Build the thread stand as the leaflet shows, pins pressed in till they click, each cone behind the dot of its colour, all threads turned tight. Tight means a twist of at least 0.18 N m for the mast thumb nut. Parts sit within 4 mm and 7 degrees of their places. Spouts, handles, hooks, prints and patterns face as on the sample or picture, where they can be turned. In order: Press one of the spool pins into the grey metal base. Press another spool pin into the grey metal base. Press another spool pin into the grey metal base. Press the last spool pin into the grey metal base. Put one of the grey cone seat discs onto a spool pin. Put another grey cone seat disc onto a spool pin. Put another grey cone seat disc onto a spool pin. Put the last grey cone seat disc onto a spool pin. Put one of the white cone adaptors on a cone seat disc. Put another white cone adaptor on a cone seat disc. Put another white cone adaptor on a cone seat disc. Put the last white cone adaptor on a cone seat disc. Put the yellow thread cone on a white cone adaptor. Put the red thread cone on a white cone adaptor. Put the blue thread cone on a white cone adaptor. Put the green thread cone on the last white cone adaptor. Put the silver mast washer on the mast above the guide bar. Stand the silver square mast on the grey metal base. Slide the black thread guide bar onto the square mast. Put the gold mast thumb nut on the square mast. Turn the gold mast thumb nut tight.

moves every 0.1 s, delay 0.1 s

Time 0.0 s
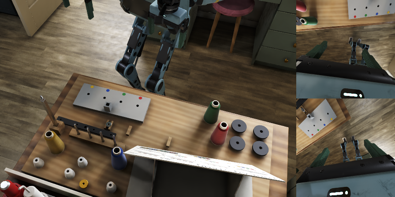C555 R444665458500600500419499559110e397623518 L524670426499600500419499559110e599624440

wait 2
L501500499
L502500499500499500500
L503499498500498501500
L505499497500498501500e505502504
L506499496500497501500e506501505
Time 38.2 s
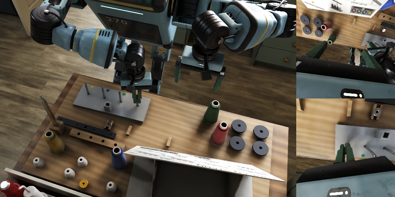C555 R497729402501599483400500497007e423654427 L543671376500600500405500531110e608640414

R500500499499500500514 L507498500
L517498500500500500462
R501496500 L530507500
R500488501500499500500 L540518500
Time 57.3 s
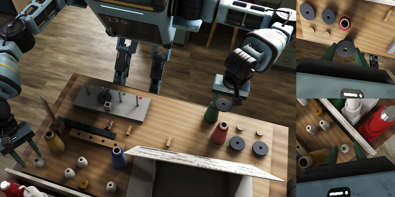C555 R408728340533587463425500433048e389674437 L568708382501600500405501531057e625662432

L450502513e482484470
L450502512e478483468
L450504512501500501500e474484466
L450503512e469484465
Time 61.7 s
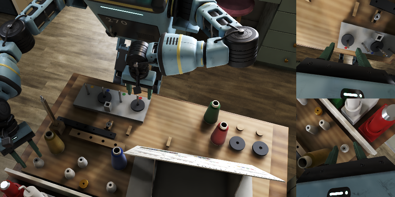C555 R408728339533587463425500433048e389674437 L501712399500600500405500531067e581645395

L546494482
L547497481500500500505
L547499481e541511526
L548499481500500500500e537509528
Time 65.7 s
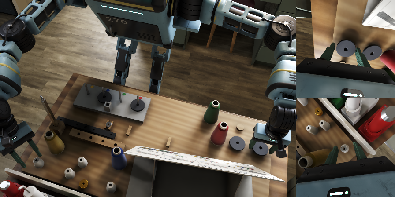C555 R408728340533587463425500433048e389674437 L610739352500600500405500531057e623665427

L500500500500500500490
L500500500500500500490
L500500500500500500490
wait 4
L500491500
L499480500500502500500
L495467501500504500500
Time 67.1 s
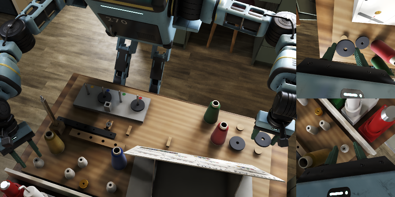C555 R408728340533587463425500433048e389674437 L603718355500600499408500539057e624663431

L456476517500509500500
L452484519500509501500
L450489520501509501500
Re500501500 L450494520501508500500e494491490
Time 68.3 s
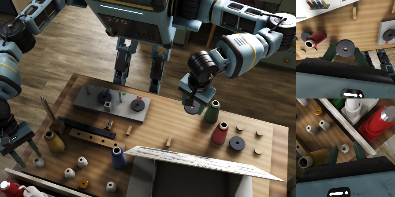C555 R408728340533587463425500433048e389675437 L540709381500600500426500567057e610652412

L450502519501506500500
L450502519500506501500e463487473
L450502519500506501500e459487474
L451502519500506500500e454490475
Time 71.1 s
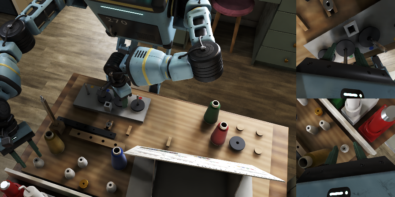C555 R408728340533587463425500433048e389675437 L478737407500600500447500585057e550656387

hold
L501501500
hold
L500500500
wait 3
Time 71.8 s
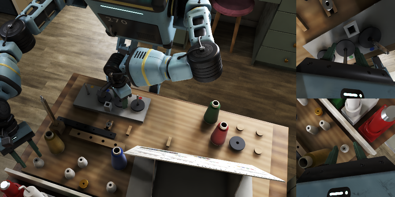C555 R408728340533587463425500433048e389675437 L478737407500600500447500585057e550656387

L500500500500500500510
hold
hold
L500493499
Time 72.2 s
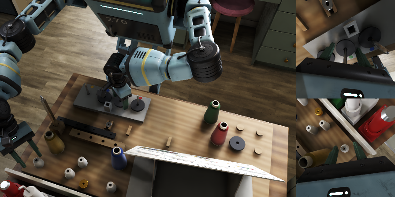C555 R408728340533587463425500433048e389675437 L478737407500600500447500585067e550656387

L501484499500501500500
L502471500500502500500
L505460500500503500500
L518461497500505500500e524477506
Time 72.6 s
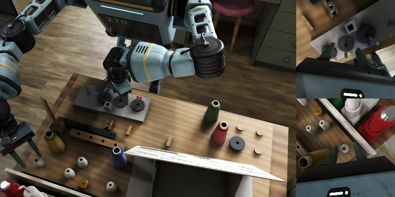C555 R408728340533587463425500433048e389675437 L479724407500600500449500586067e553650388

L534470494500506500505e540483508
L545480492500506500500e551493510
L550489491500505500500e554498514
L551494491501505500500e557502518
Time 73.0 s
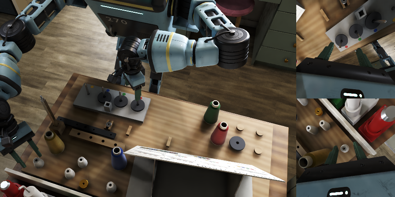C555 R408728339533587463425500433048e389675437 L498715403500600499457500590072e574646392

L551496491501505500500e556506522
L551496489500505500500
L551497488500505500500
L550497486500505499500
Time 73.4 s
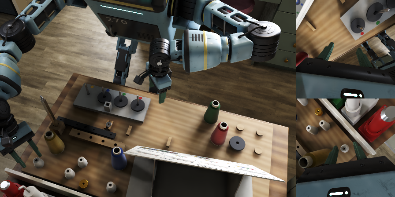C555 R408728340533587463425500433048e389675437 L520713398499600500464499593072e599650403

L549497484499505499500
L548496482499505500500e536512534
L548496480500505500500e530509533
L547497477500505499500
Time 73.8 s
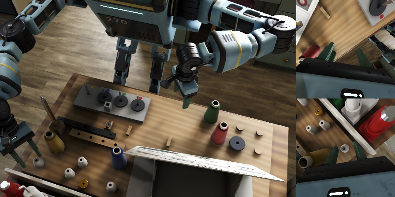C555 R408728340533587463425500433048e389675437 L542711389499600500471500596072e615655418

L547497475499505499500
L545496474499505500500
L544497473500504500500
L544497471499504499500
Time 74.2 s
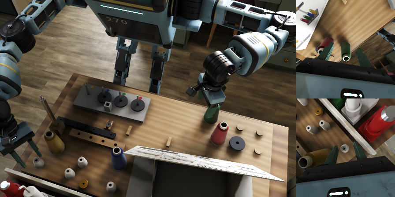C555 R408728340533587463425500433048e389675437 L562709377499600501478499598072e623660428

L543497470499505499500
L543499470499506499500
L543503470499506499500
L537515474499506499500
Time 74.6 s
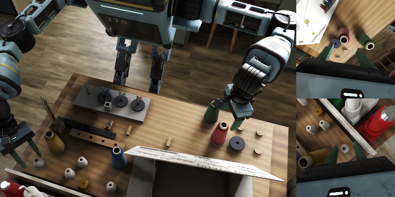C555 R408728340533587463425500433048e389675437 L581709364500600500486500599072e624662430

L529529480500506500500
L517539488500505500500
L505543495499504499500
L500536499499503499500
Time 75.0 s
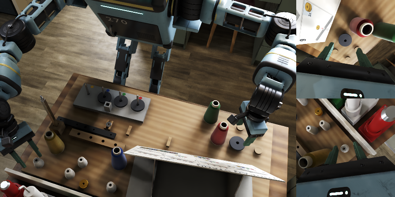C555 R408728340533587463425500433048e389675437 L589725358500600501494499600072e623664428

L499526501499502500500
L499513500499501500500
hold
hold
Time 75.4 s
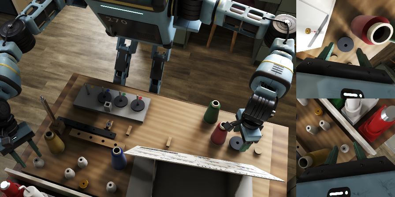C555 R408728340533587463425500433048e389675437 L589732358500600500496500600072e623665428

hold
hold
hold
L501499500
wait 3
L499506500
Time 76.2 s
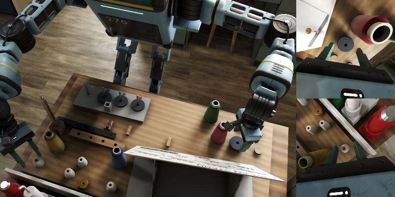C555 R408728340533587463425500433048e389675437 L589732358500600500496500600072e623665428

L499512500
L500514500
L500513500
L500509499
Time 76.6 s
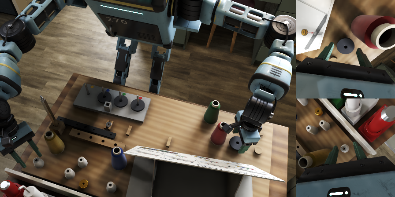C555 R408728340533587463425500433048e389675437 L589737358500600500496500600072e623666427

L500506499
L500503500
hold
hold
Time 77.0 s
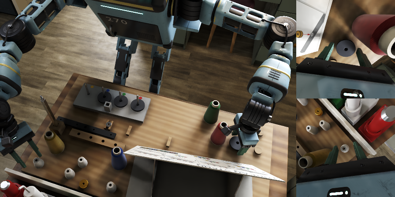C555 R408728340533587463425500433048e389675437 L589739358500600500497500600072e622666427

L500500500500500500460
L500500500500500500460
L500500500500500500460
L500499500500500500490
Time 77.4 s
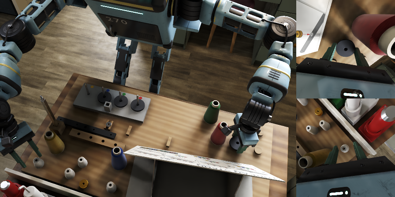C555 R408728340533587463425500433048e389675437 L589739358500600500497500600057e622666427

L500499500500500500490
L500500500500500500490
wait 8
L499501500
hold
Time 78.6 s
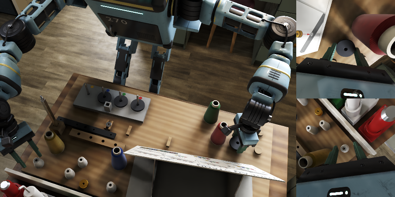C555 R408728340533587463425500433048e389675437 L589739358500600500496500600057e622666427

L500500500
hold
L500499500
L500491500
L500480500
L500466500
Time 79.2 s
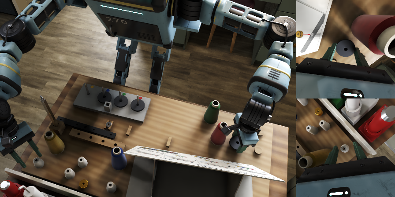C555 R408728339533587463425500433048e389675437 L589736358500600500496500600057e623665428

L499456500
L498450500
L494451502500499500500
L479459508501498500500
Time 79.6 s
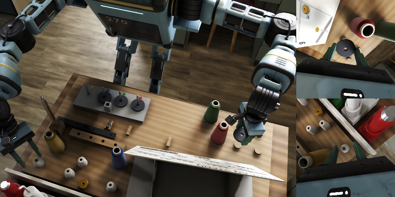C555 R408728340533587463425500433048e389675437 L588716358500600500496500600057e623663429

L463472515501498500500
L454486518e495493491
Re501498500 L450496519500499501500e493492488
L449502519501498501500e490494486
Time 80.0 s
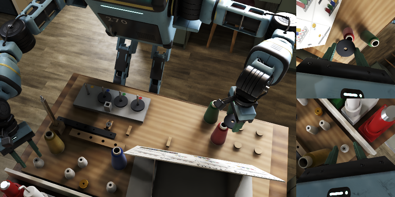C555 R408728340533586463425500433048e390674437 L572706365500600500494500600057e621660425

L449503520501498500500e487493482
L450502520
L450501519500499501500
L450502520501498501500
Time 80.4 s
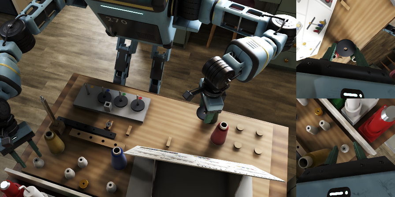C555 R408728340533587463425500433048e389674437 L550707374501600500491500600057e614657416

L450502520
L450503519500498500500e471490473
L450502519500498500500e468489473
L450501519e463491473
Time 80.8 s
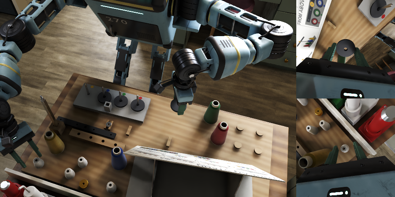C555 R408728340533587463425500433048e389674437 L528708383501600500488500599057e601653404

L449502519501499501500e460492474
L450502519501498500500e457491476
L451502518500498500500
L451503519
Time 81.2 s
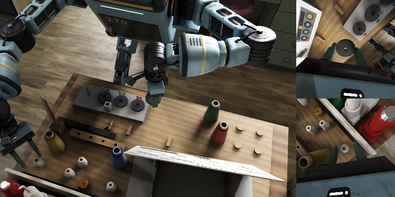C555 R408728340533587463425500433048e389675437 L505709393501600500486500599057e581649393

L450502519500498501500
L450502519e448496488
L450502518500499500500e447495492
L450503518500499500500e445496496
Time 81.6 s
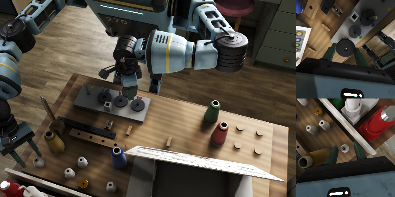C555 R408728339533587463425500433048e390674437 L483710402500600500484500599057e557647388

L450503519500498500500e447500499
L450501519e448499503
L450502519500499501500e447501507
L452503518500498501500e451500510
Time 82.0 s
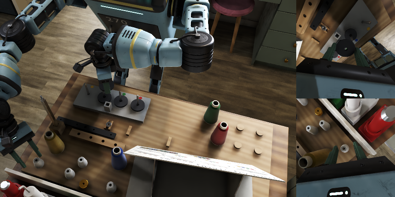C555 R408728339533587463425500433048e389674437 L461711411500600500482500598057e533647390

L457505516
L469506511
L482509507500499500500
L493506502
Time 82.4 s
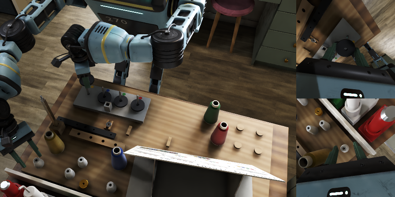C555 R408728340533587463425500433048e389674437 L445714418500600500480500598057e518649394

L498502500
hold
hold
L500505501
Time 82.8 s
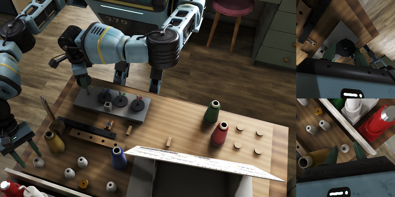C555 R408728340533587463425500433048e389674437 L444715418500600500479500598057e518650394

L501510501
L501511501
L500509500
L500511500
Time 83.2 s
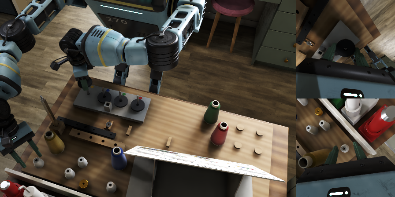C555 R408728340533587463425500433048e389674437 L444719419500600500479500598057e518652394

L500516500
L501522500
L501527500e499512499
L501528500e497512500
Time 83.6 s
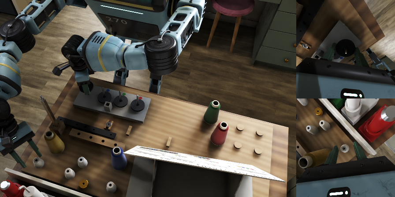C555 R408728340533587463425500433048e389674437 L444728419500600500479500598057e517657394

L500526500
L500519500
L500511499
L500505499
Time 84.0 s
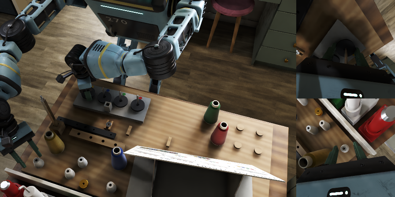C555 R408728340533587463425500433048e389674437 L444736419500600500479500598057e516662394

hold
hold
L500500500500500500500
hold
R500500500
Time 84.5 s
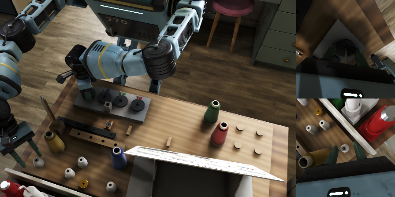C555 R408728340533587463425500433048e389675437 L444737419500600500479500598057e516662394

hold
L500500499500500500510
hold
hold
hold
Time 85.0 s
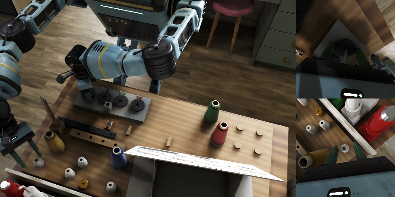C555 R408728340533587463425500433048e389674437 L444737418500600500479500598067e516662394

hold
L500494500
L500485500
L500471500500499501500
L500459500500498501500
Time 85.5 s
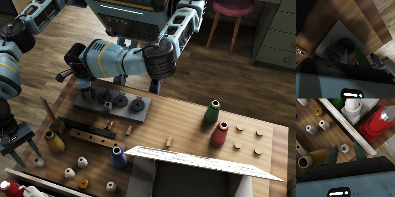C555 R408728340533587463425500433048e389674437 L444732418500600500479500598067e517658394

L500456491499496502500e508474500
L500460479499495503500
L501475465499494503500
L502493454499493503481
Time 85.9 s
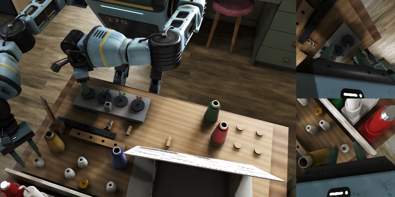C555 R408728340533587463425500433048e389675437 L444714412496600498473501596067e522650393

L503505448499493503500
L503509448499494503500e511509495
L503511447498495502500e507508497
L502511448498495502500e503510498
